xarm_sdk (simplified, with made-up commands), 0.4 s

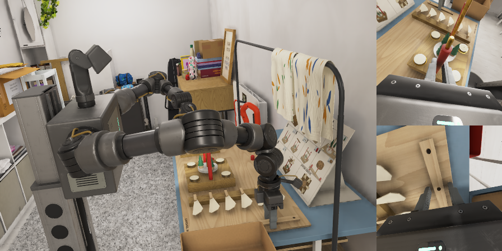R 619 -284 762, 0 0 -100, 0 -100 0, 42. L 468 148 858, 21 -78 -59, -96 -26 0, 14. Base. Camera 349 -1137 1407, 5 95 -32, 99 -8 -11
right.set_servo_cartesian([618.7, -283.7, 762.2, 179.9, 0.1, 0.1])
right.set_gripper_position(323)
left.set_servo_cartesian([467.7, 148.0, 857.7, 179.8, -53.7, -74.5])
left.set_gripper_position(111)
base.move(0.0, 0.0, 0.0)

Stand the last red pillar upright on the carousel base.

right.set_servo_cartesian([618.9, -283.4, 761.9, 179.9, 0.0, 0.1])
right.set_gripper_position(107)
left.set_servo_cartesian([466.4, 148.0, 857.4, 180.3, -54.2, -75.0])
left.set_gripper_position(219)
